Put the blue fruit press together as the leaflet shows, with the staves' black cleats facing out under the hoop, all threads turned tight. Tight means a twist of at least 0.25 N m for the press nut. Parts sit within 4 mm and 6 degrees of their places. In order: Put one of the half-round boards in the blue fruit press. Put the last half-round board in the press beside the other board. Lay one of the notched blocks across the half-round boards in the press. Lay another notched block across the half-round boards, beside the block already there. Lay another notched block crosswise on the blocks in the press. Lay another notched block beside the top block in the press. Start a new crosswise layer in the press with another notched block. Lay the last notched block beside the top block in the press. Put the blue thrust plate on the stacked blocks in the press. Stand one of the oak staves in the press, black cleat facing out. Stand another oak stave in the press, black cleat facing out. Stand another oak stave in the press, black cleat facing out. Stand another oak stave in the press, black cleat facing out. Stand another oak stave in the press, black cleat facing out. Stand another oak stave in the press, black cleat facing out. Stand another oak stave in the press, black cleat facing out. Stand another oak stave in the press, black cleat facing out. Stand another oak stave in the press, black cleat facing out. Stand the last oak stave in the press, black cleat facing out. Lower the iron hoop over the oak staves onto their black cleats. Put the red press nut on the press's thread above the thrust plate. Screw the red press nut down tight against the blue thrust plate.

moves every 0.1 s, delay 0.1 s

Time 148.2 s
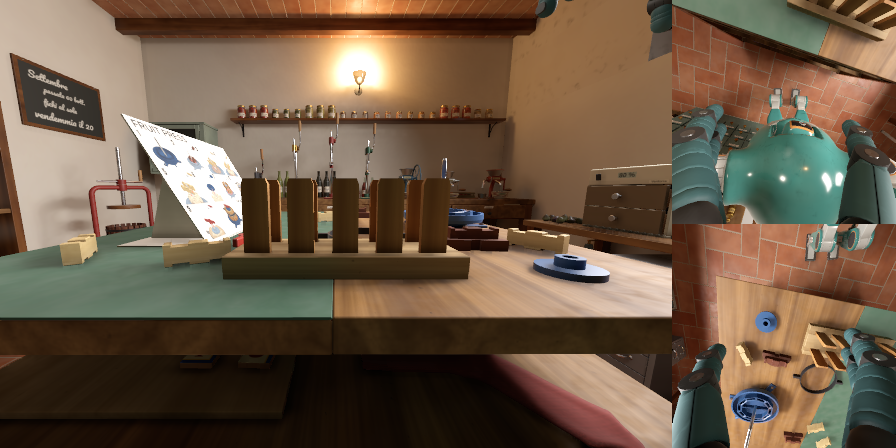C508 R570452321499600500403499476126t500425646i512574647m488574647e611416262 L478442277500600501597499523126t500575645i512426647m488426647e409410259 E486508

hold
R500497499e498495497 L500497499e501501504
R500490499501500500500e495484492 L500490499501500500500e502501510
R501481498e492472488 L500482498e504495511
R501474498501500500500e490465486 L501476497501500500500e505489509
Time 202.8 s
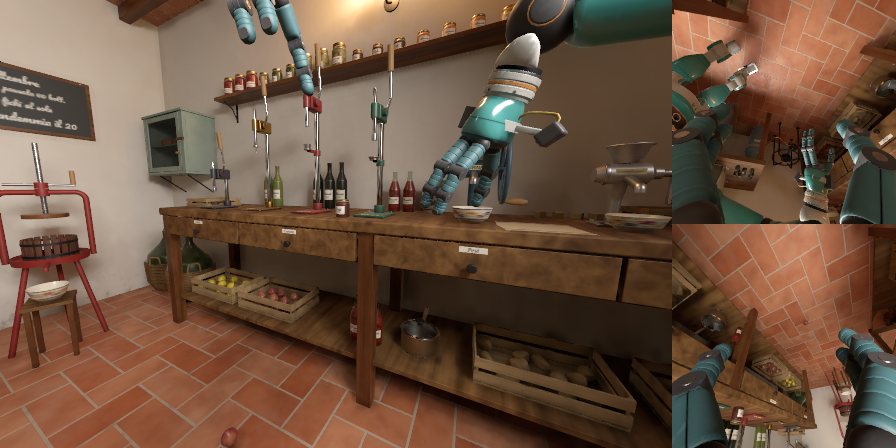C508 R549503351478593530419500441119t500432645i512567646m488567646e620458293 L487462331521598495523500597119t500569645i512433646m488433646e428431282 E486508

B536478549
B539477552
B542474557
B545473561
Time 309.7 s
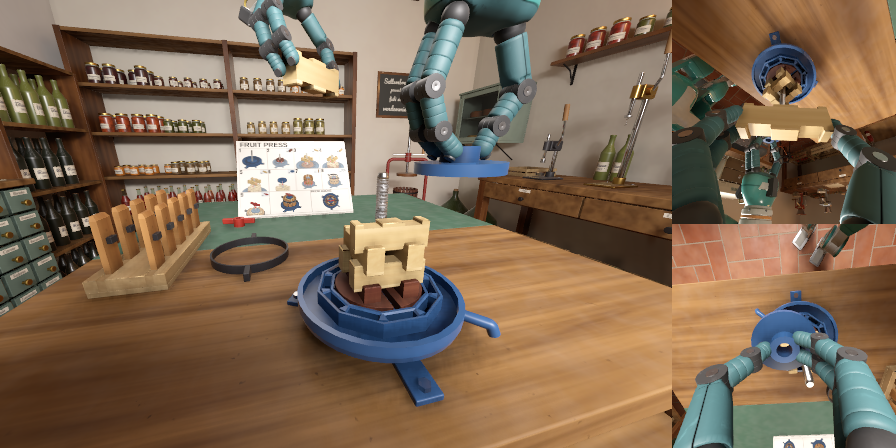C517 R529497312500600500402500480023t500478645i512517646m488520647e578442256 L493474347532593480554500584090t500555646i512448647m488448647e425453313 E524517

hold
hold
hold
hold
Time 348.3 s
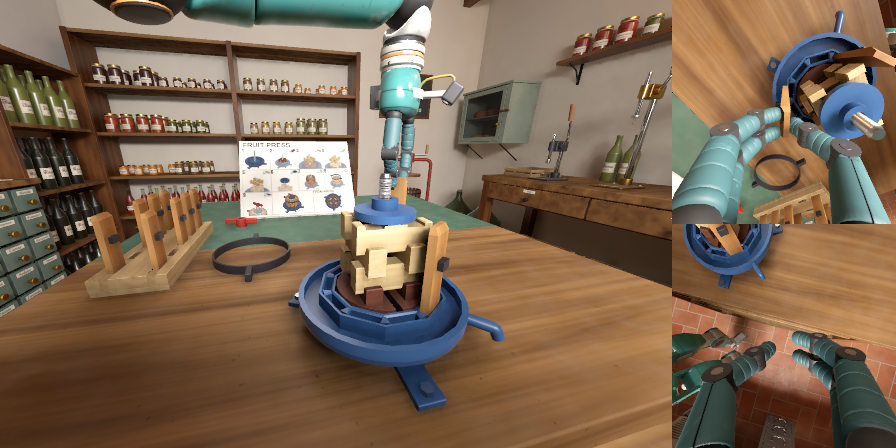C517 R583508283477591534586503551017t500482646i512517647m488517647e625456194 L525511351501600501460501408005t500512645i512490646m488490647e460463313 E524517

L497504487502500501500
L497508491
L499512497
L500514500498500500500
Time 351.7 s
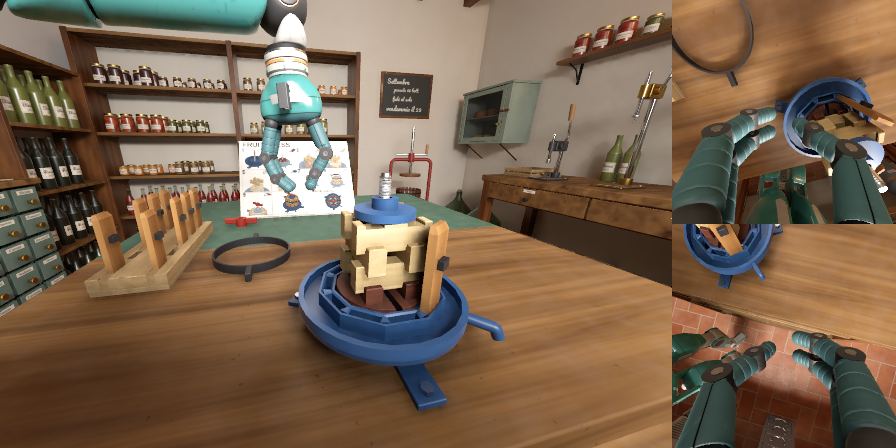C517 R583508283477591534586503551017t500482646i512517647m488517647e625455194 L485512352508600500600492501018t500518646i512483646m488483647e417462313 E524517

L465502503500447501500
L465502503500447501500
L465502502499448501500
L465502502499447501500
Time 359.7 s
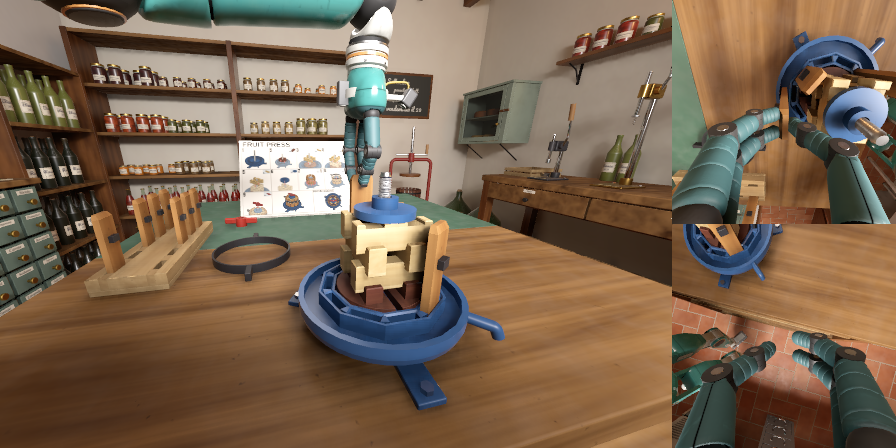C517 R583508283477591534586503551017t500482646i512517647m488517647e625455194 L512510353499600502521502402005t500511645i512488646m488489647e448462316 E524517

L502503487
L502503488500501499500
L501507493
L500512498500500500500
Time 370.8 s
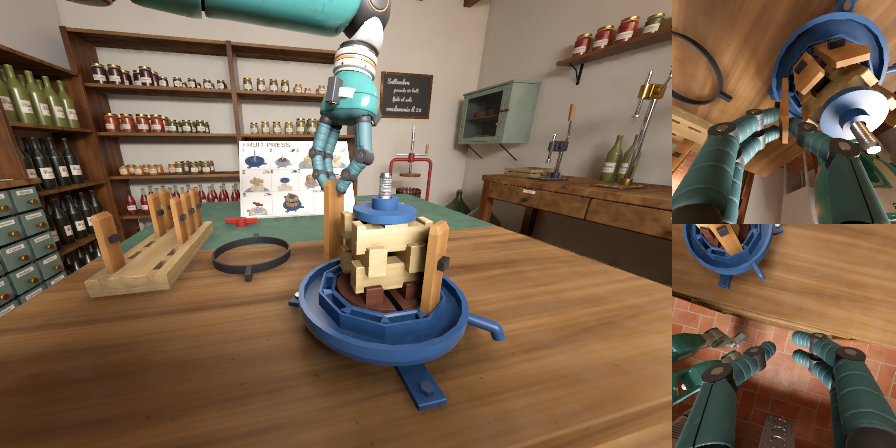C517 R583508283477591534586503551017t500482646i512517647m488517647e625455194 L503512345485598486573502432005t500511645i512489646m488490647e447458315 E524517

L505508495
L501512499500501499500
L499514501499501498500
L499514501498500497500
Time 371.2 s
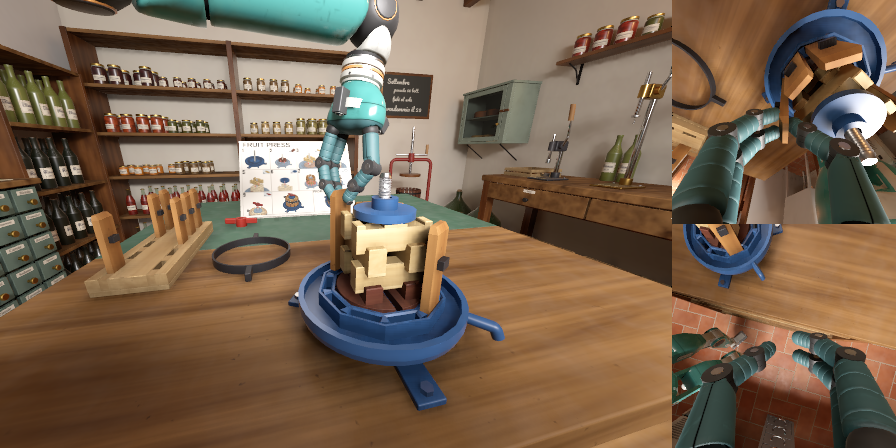C517 R583508283477591534586503551017t500482646i512517647m488517647e625455194 L504516343485598486572501430005t500511645i512489646m488490647e447460315 E524517

L499513501495499495500
L498510502493500492500
L498506502495500494500
L499502500
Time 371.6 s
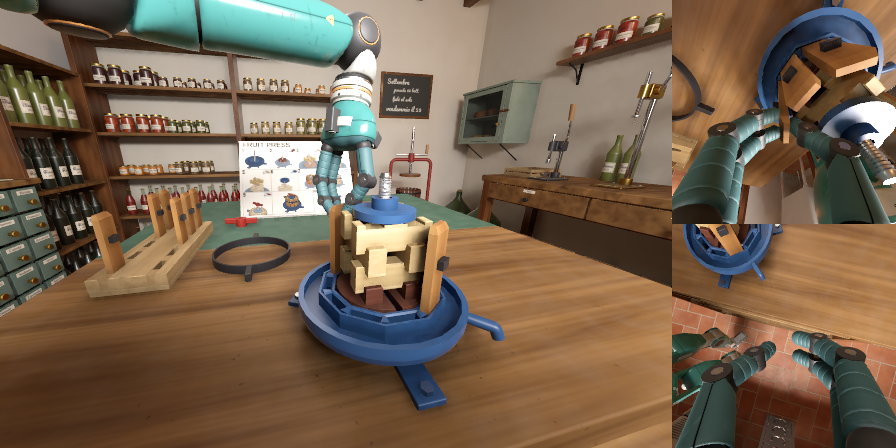C517 R583508283477591534586503551017t500482646i512517647m488517647e625455194 L504521344493597478572490431005t500511645i512489646m488490646e445464316 E524517

hold
hold
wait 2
Lt500493497i500505498m500506498
L500500500t500501500i500501500m500501500
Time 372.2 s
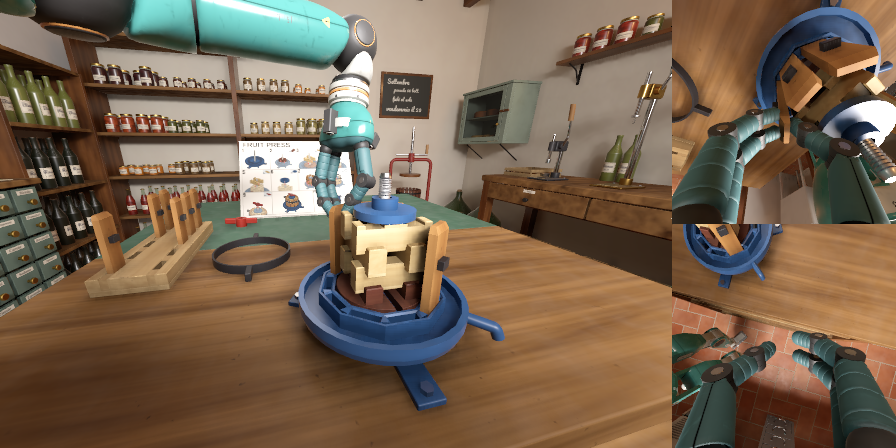C517 R583508283477591534586503551017t500482646i512517647m488517647e625455194 L504521344494597478572489431006t500512645i512489646m488490646e444465316 E524517

L499500501t500502500i500498500m500498500
L498500502t500502500i500497500m500497500
L498499502t500503500i500496500m500496500
L499496501i500496500m500496500
L500489500t500503500i500498500m500496500
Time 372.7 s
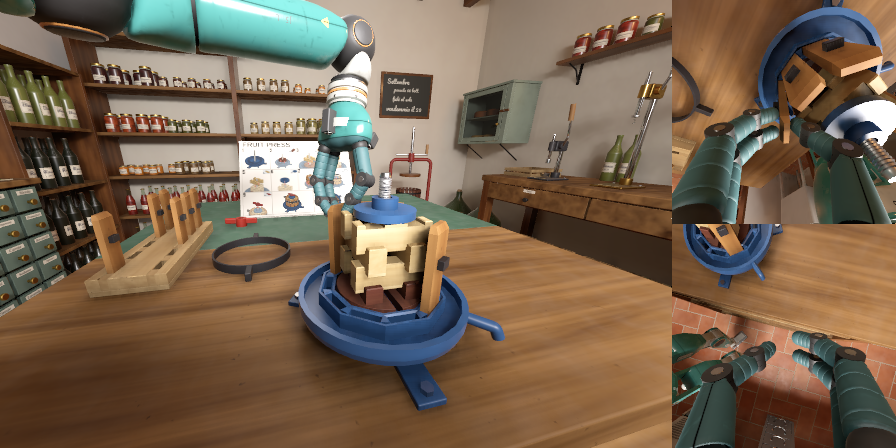C517 R583508283477591534586503551017t500482646i512517647m488517647e625455194 L503521344494597478572489431012t500515646i512486646m488487647e444465316 E524517

L498483501500497500500
L488482506500485500500i500499501
L476484511500470501500m500499500
L466491515500458501500
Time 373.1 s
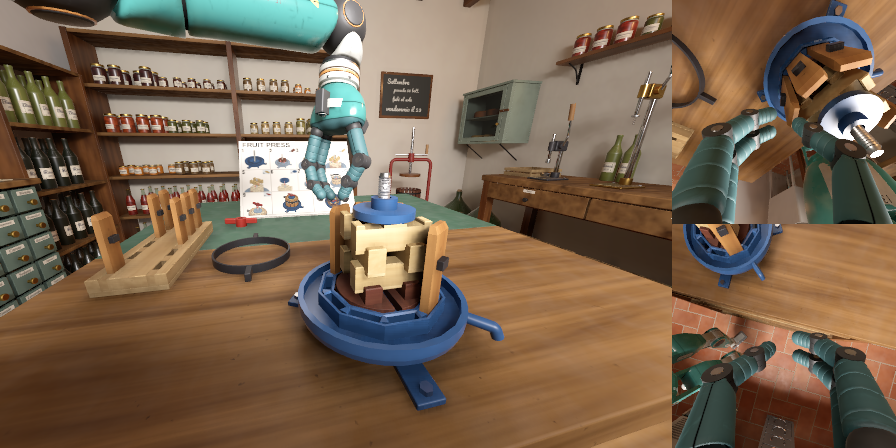C517 R583508283477591534586503551017t500482646i512517647m488517647e625455194 L500514346497597477582489443017t500518646i512484646m488484647e441462316 E524517

L460498518501451501500
L458501519500448502500
L460501518500447502500
L460501518500447501500
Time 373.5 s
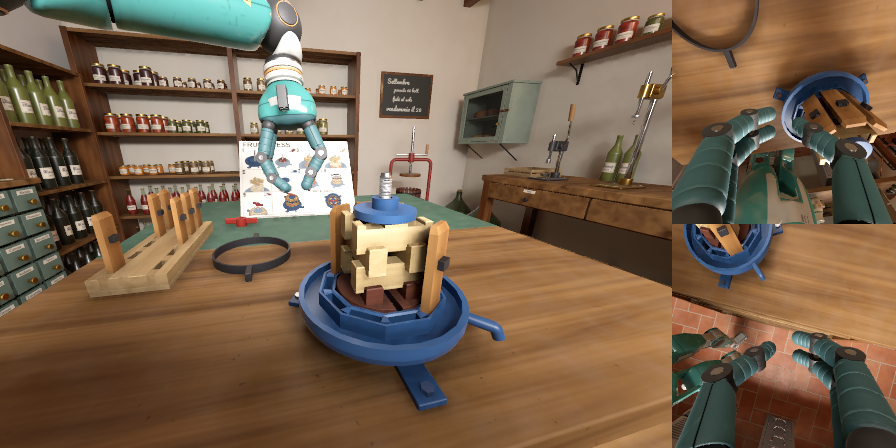C517 R583508283477591534586503551017t500482646i512517647m488517647e625455194 L483513354512597481599491513017t500518646i512483647m488483647e424461315 E524517

L459501518500448501500e462492487
L459501519499447501500
L460501518499447501500
L460503518499447501500
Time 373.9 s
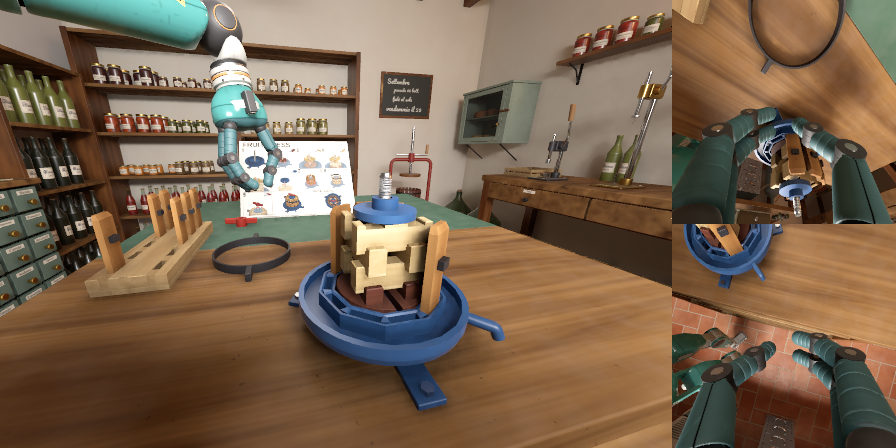C517 R583508283477591534586503551017t500482646i512517647m488517647e625455194 L466513363522597494559492580017t500518646i512483647m488483647e407458309 E524517

L461502518499448501500
L461502518499448501500
L460502518499447501500
L460503518499447500500
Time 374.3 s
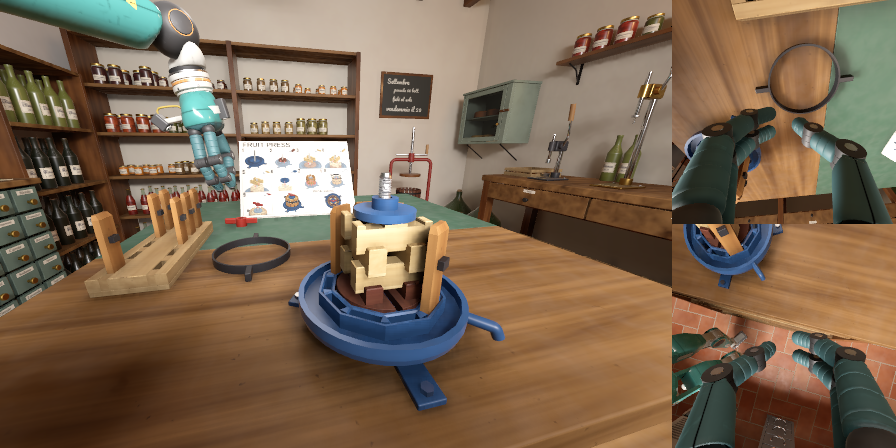C517 R583508283477591534586503551017t500482646i512517647m488517647e625455194 L446514372518598511475494597017t500518646i512483647m488483647e395456302 E524517

L461502519499447500500
L462502519500447500500e498495498
L462502519500447500500
L463503518500450500500
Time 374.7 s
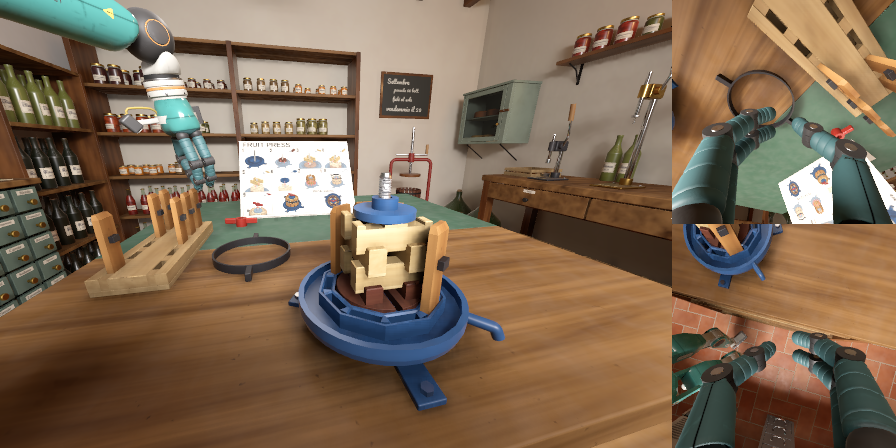C517 R583508283477591534586503551017t500482646i512517647m488517647e625455194 L431515380508598520419495558017t500518646i512483647m488483647e393455301 E524517

L466504517500453500500
L471504515500460500500
L477503512500468500500
L484503508500477500500
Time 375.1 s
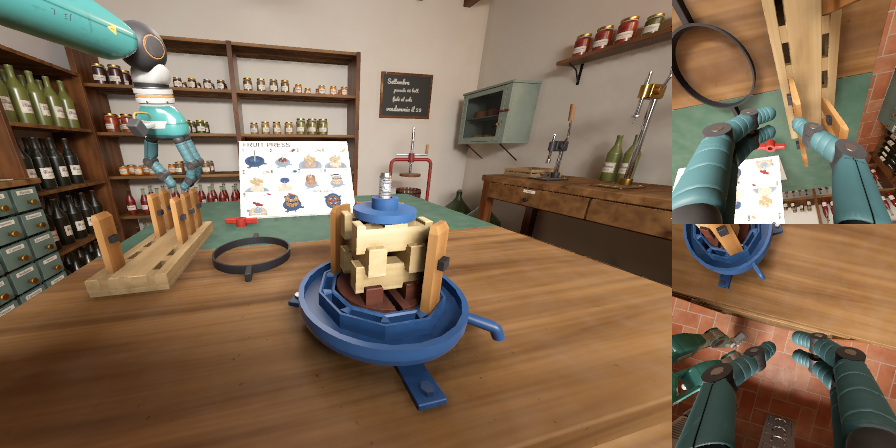C517 R583508283477591534586503551017t500482646i512517647m488517647e625455194 L415517388495598520400496491017t500518646i512483647m488483647e397456304 E524517

L490502505500485500500
L494501502500493500500
L498500501500498500500
L500500500
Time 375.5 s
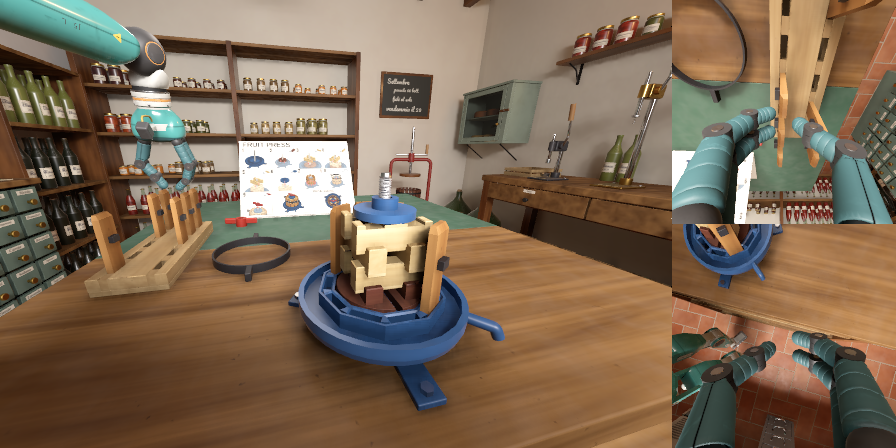C517 R583508283477591534586503551017t500482646i512517647m488517647e625455194 L412517389492598519403497478017t500518646i512483647m488483647e399457305 E524517

hold
hold
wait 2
L501504501501500500500
L501509501
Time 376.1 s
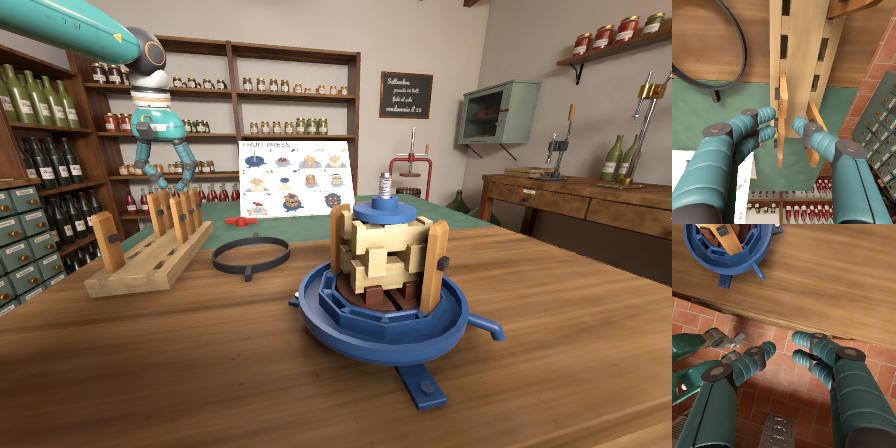C517 R583508283477591534586503551017t500482646i512517647m488517647e625455194 L412518389492598519403497478017t500518646i512483647m488483647e399457305 E524517

L500516500501500500500
L501520500
L500518500
L500512500
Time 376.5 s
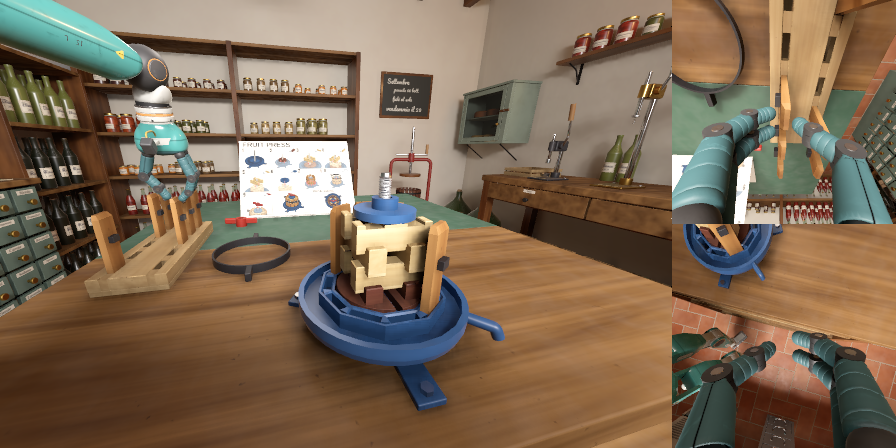C517 R583508283477591534586503551017t500482646i512517647m488517647e625455194 L413525389492598521403497477017t500518646i512483647m488483647e398459305 E524517

L500506500
hold
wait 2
Lt500494500i500505500m500505500
hold
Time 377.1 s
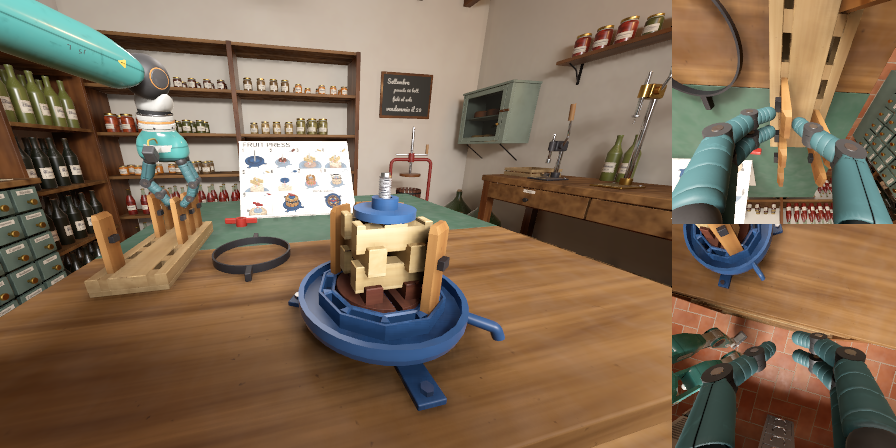C517 R583508283477591534586503551017t500482646i512517647m488517647e625455194 L413527389492598521403497478017t500518646i512483647m488483647e398461305 E524517

L500501500i500506500m500505500
Lt500494500i500506500m500505500
Lt500499500i500503500m500505500
L500499500t500494497i500504498m500504498
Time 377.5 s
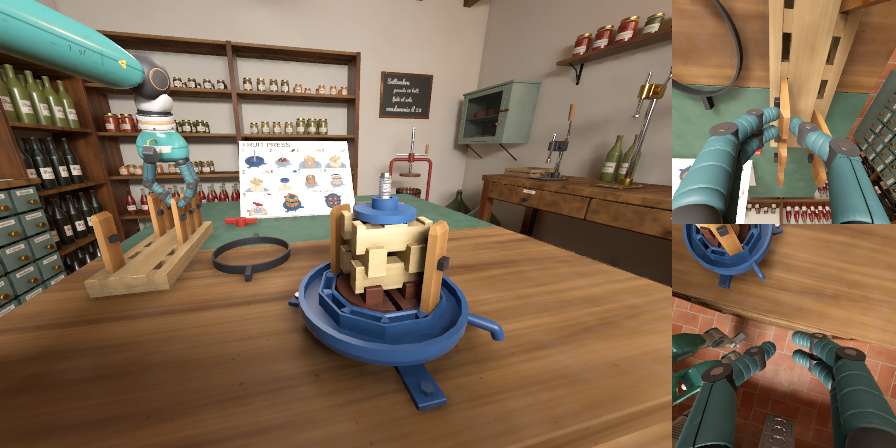C517 R583508283477591534586503551017t500482646i512517647m488517647e625455194 L413527389492598521403497478007t500512646i512488647m488488647e398461305 E524517

L500492500t500489494i500508496m500507496
L500484500t500483492i500511495m500510495
L501478499500501500500t500485493i500511495
L504477496500503500500t500485493m500511496
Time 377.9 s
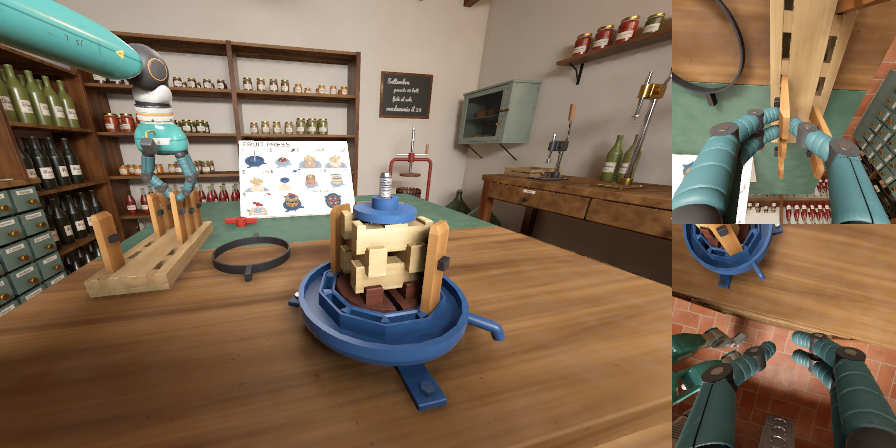C517 R583508283477591534586503551017t500482646i512517647m488517647e625455194 L413522389492598521403497478005t500511645i512489647m488489646e398459305 E524517

L516480485500511500500i500512495
L529484473500520500500e482484484
L540489463500528499500e480485482
L547494457499532499500
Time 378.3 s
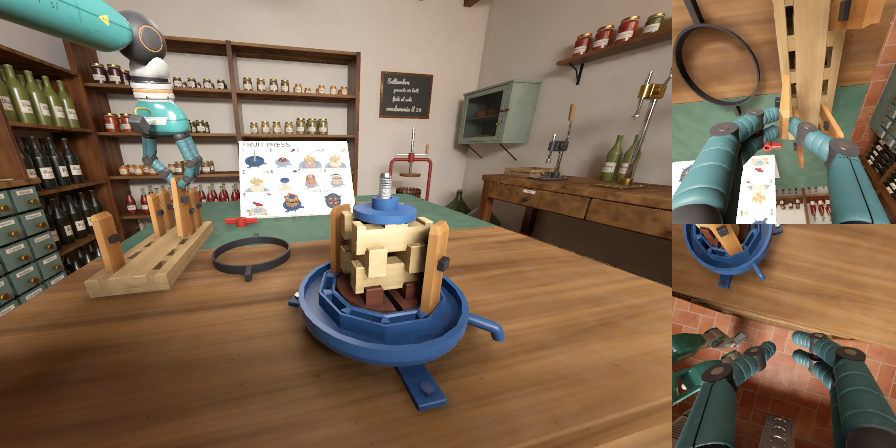C517 R583508283477591534586503551017t500482646i512517647m488517647e625456194 L422514381497597522400497499005t500511645i512489647m488489646e393454301 E524517

L550497454498534499500
L550495455499534499500
L550495455499535499500
L551496455498535499500
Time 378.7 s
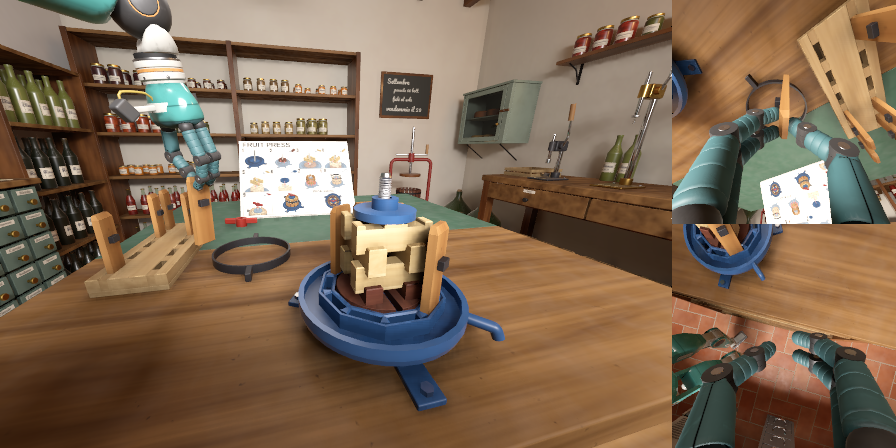C517 R583508283477591534586503551017t500482646i512517647m488517647e625455194 L444512361508598520412497548005t500511645i512489647m488489646e387451295 E524517

L551496455498534499500
L550497456499534499500e510496507
L550497456498534499500e515494510
L551497456498534499500
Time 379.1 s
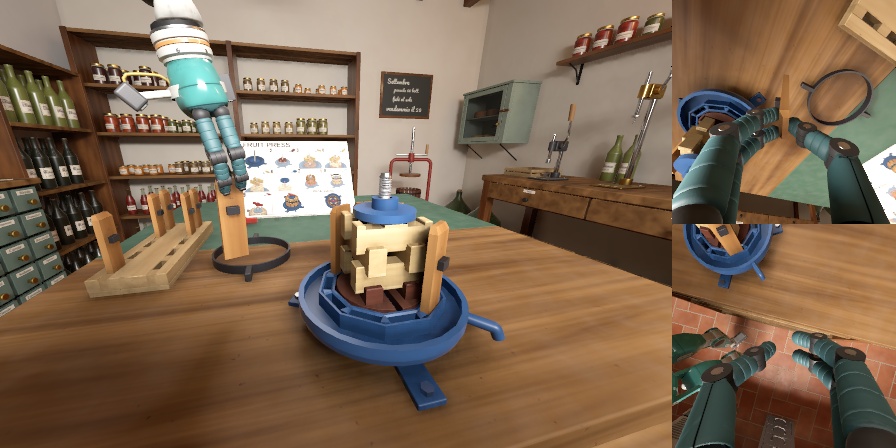C517 R583508283477591534586503551017t500482646i512517647m488517647e625455194 L466511341517598512448499585005t500511645i512489647m488489646e389450296 E524517

L552497456498534499500
L551499458498534500500
L550500462499533500500
L549501466499531499500
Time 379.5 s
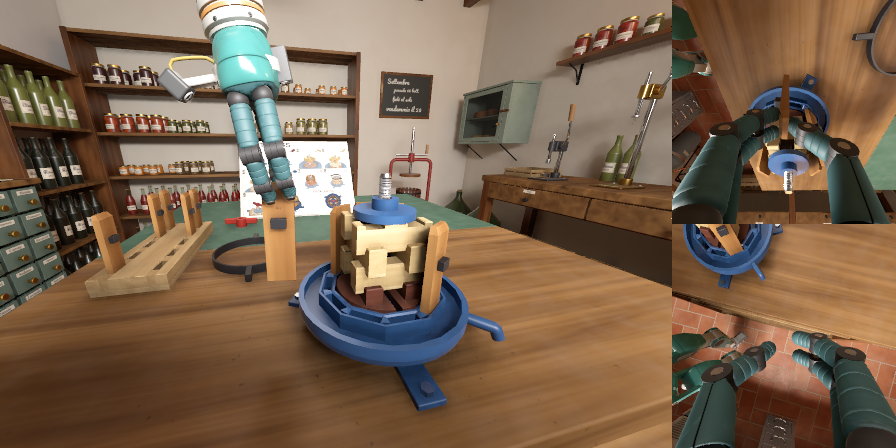C517 R583508283477591534586503551017t500482646i512517647m488517647e625455194 L488510321520598500497501600005t500511645i512489647m488489646e401449304 E524517

L543502475499526499500
L535503485499521500500
L526504493499515500500e527502508
L517503497500509499500
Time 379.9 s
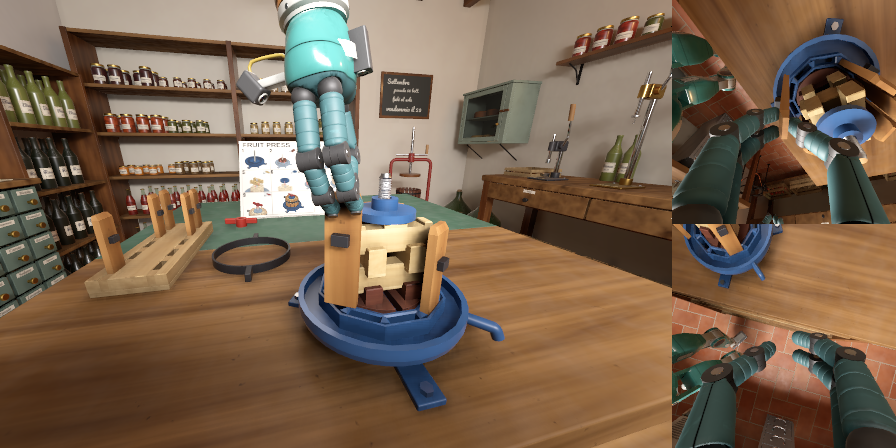C517 R583508283477591534586503551017t500482646i512517647m488517647e625455194 L505511311518598491534502594005t500511645i512489647m488489646e418452311 E524517

L508501499500504499500
L503501500
L501500501500500500500
hold
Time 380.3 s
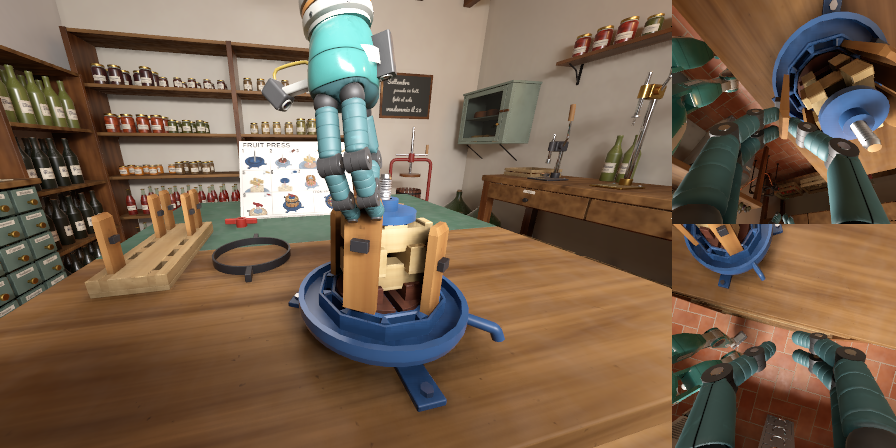C517 R583508283477591534586503551017t500482646i512517647m488517647e625456194 L509512311519598490539502592005t500511645i512489647m488489646e423452313 E524517

hold
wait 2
L503502505500501500500
L506504509
L505509507
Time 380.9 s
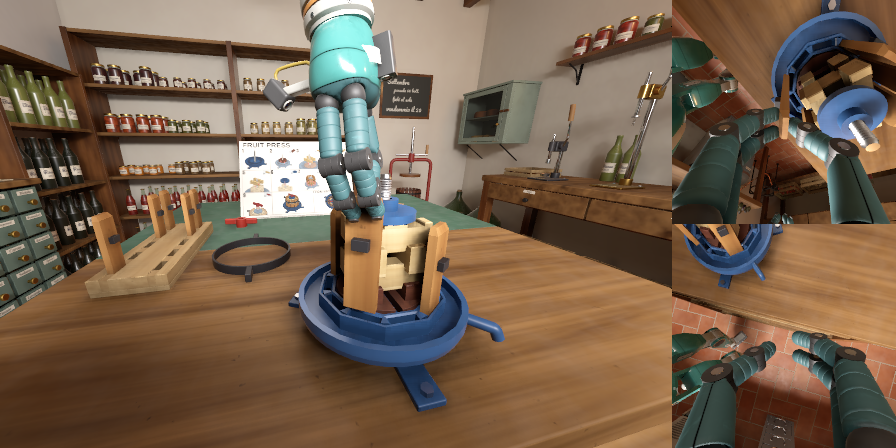C517 R583508283477591534586503551017t500482646i512517647m488517647e625456194 L509512312518598490540502592005t500511645i512489647m488489646e423452313 E524517

L502512502
L500514499501500500500
L499514499503500499500
L499513498507500497500
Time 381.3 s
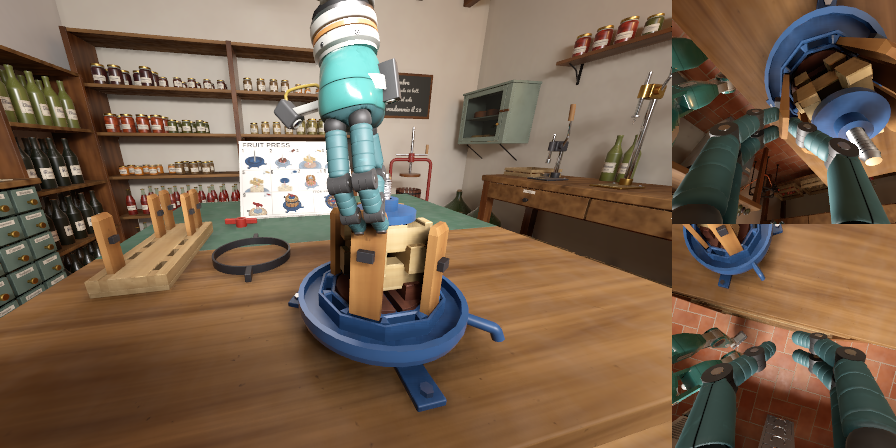C517 R583508283477591534586503551017t500482646i512517647m488517647e625456194 L511517313518598491540501592005t500511645i512489647m488489646e425455314 E524517

L499510498510500496500
L499506498507500497500
hold
hold
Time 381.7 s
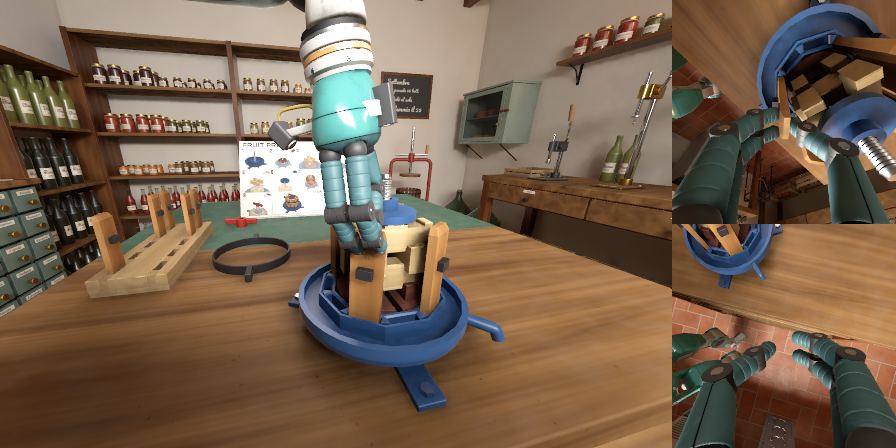C517 R583508283477591534586503551017t500482646i512517647m488517647e625456194 L510521313523597501540490591005t500511645i512489646m488489646e422456313 E524517

hold
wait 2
Lt500493497i500506498m500506498
L500501500t500500499i500501500m500501500
L499501499t500501500i500498500m500498500
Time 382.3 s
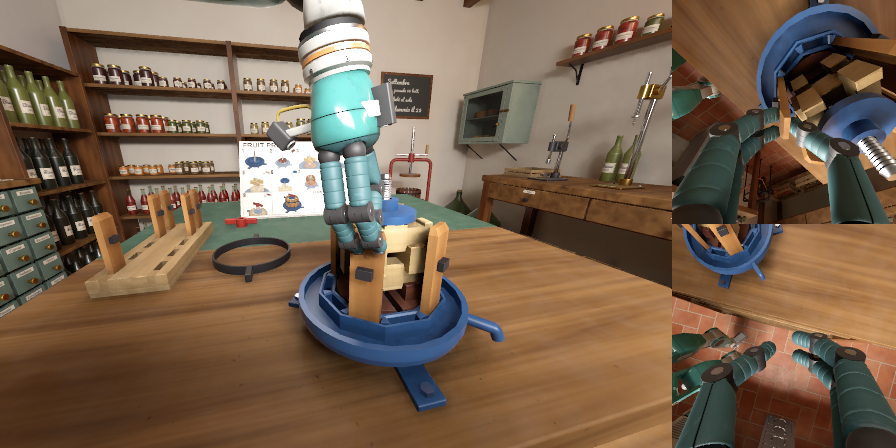C517 R583509283477591534586503551017t500482646i512517647m488517647e625456194 L510521313523597501540490591005t500512645i512489646m488489646e422456313 E524517

L499501498t500502500i500497500m500497500
L499499498t500503500i500496500m500496500
L500496499t500505500i500495500m500495500
L500489500i500497500m500497500
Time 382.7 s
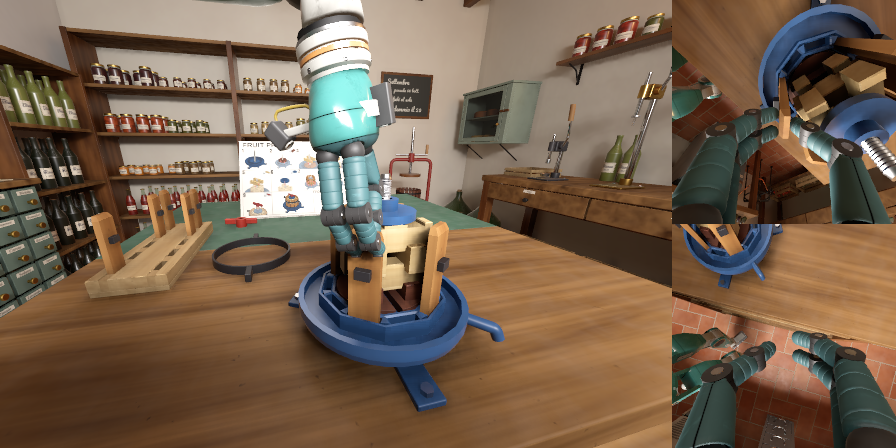C517 R583508283477591534586503551017t500482646i512517647m488517647e625456194 L510521312523597501540490591013t500516646i512485647m488485646e422455313 E524517

L498483502500499500500i500498500m500498500
L486480511500492499500
L472482522499483499500
L460488533498476498500
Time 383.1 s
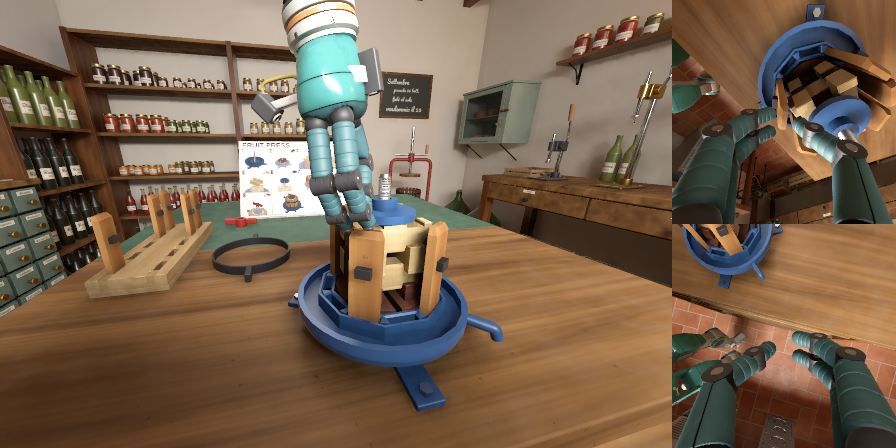C517 R583508283477591534586503551017t500482646i512517647m488517647e625456194 L506514315523597503532490594018t500518646i512483647m488484646e418453312 E524517

L453495540498471497500e458495482
L450499542499469497500
L450500542500469498500
L451502542500469498500
